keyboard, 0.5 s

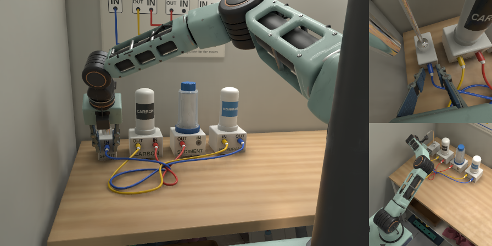R -223 320 870, -11 84 53, 98 0 20, 35. Camera 382, 1 27 96, 100 -2 0

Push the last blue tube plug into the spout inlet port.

> d15 r74 s78 k4 e1 l1
